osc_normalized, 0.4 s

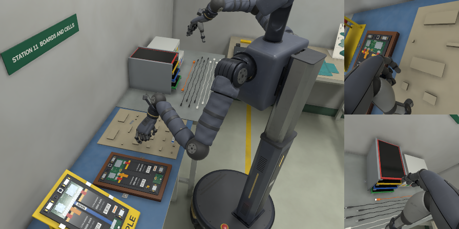R 504 -37 429, 0 0 -100, 100 0 0, 96, tips 15 -12 123, 21 106 124, 4 106 125, -13 107 122, -28 104 102. L 351 429 52, -6 -20 -98, -8 -98 20, 43, tips 15 -7 119, 15 -87 120, 6 -43 74, -10 -40 66, -22 -39 60. Base. Camera -428 1020 957, 57 -55 -61, -67 -74 5

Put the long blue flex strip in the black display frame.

[0.000, 0.000, 0.000, 0.000, 0.000, 0.000, -1.00, 0.000, 0.000, 0.000, 0.000, 0.000, 0.000, 0.000, 0.000, 0.000, 0.000, 0.000, 0.000, 0.000, 0.000, 0.000, -0.044, -0.797, 0.075, 0.102, -0.118, -0.931, 0.10, 0.000, 0.000, 0.000, 0.000, 0.000, 0.000, 0.000, 0.000, 0.000, 0.000, 0.000, 0.000, 0.000, 0.000, 0.000, 0.000, 0.000, 0.000]
